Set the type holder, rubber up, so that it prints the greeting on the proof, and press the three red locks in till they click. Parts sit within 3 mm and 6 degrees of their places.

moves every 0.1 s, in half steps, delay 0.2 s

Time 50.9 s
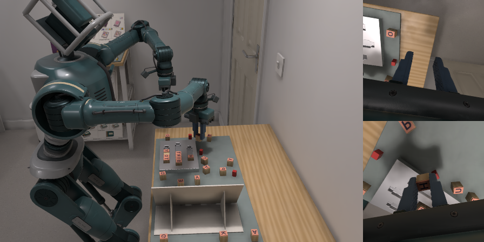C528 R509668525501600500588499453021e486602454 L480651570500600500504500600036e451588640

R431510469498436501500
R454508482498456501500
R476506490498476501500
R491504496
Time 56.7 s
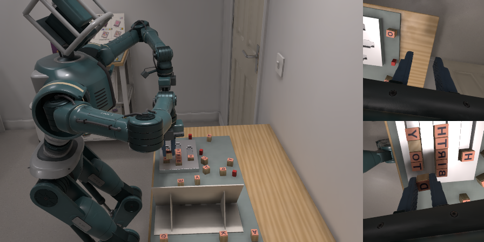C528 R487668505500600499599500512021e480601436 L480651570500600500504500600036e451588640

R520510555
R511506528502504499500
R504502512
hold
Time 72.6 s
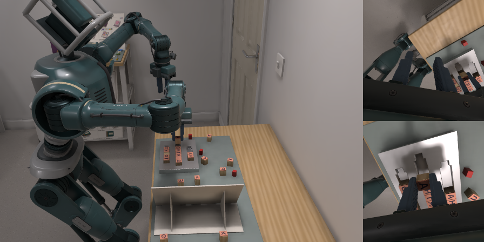C528 R492669526500600500600500502021e485604453 L477641574500600500571500430036e444579641

hold
R502514499501500497500
R502530499
R499532498
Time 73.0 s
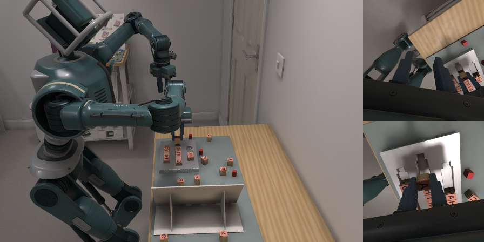C528 R492671527500600500600500503021e486605453 L478641574500600500571500430036e444578641

R499528498
R501522497
R501518497
R500512496
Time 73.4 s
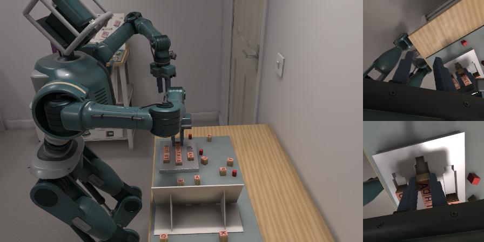C528 R492677526500600500600500503021e486608453 L478641574500600500571500430036e444578641

R501506497500500500510
hold
hold
hold
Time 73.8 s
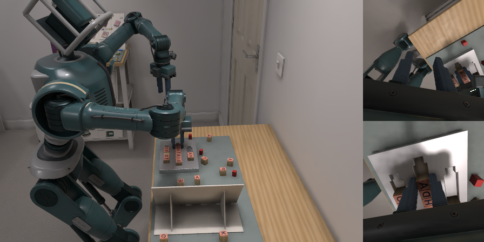C528 R493679526500600500600500503030e485609452 L478641574500600500571500430036e444578641

R500496500
R500480500
R500464500500502500500
R504464495500512500500
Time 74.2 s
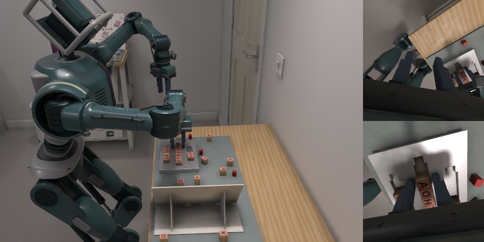C528 R493677526500600500600500503031e485608452 L478641574500600500571500430036e444578641

R511470494500526500504
R521474489498552501500e498482492
R534476482498574501500e497480490
R542476477500590500500 Le498494496
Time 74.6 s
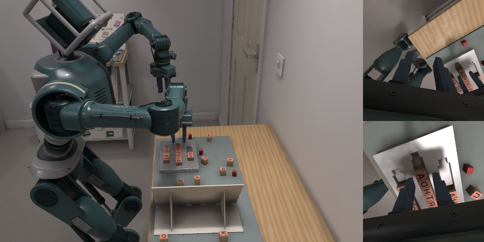C528 R495670524500600500598500481035e485604451 L478641574500600500571500430036e444578641

R548478475500598500500
R549482474500602500500
R552484474500602500500
R551488473500602500500
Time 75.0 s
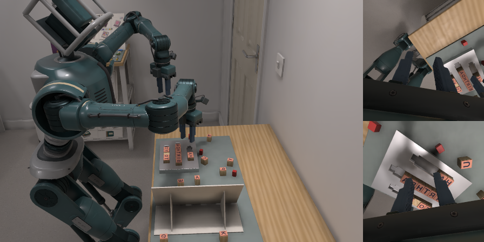C528 R505665519500600500561500421035e484601448 L478641574500600500571500430036e444578641

R553492472500602500500
R551496473500600500500
R553500472498602501500e499490503
R553504472498602501500e500492504
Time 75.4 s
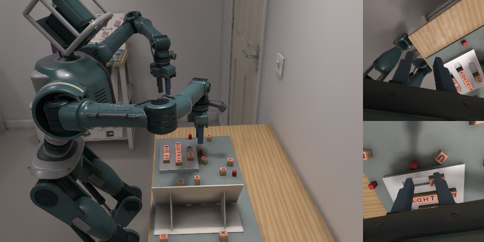C528 R516663513500600501488501401035e484601446 L478641574500600500571500430036e444578641

R552506474499602498500
R551510473499602498500
R551516473500602500500
R548520475500600500500
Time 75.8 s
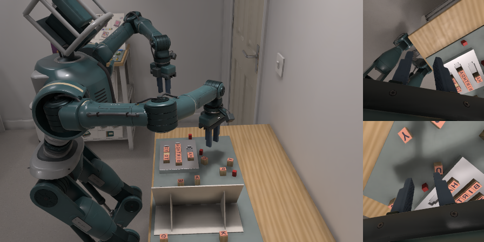C528 R528664507500600500421500438035e484600447 L478641574500600500571500430036e444578641

R548522475500600500500
R540522481500586500500
R532522483500572500500
R519516490499548498500
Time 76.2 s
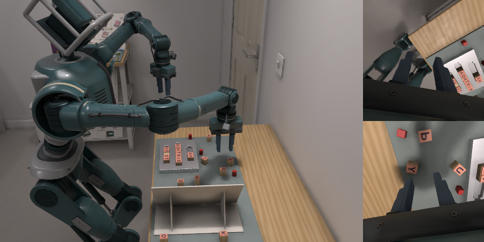C528 R538668502500600501400500506035e485603450 L478641574500600500571500430036e444578641

R509508495499524498500
R504504498500510500500
hold
hold
